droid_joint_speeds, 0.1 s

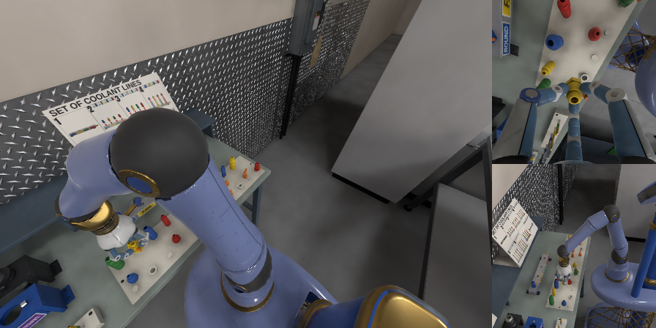R joints -19 11 9 122 -2 47 -143, 382 163 145, 0 0 -100, -99 13 0, 20, tips 0 -18 146, 16 9 146, -15 9 146. Torso joints 531. Base. Camera -10 90 729, 43 -52 -74, -77 -64 0

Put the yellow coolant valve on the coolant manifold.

[0.33, 0.42, -0.12, -0.71, -0.02, 0.29, -0.46, 0.97, 0.000, 0.009, -0.004, 0.000, 0.000, 0.000, 0.000, 0.000, 0.000, 0.000, 0.000, 0.000, 0.00]
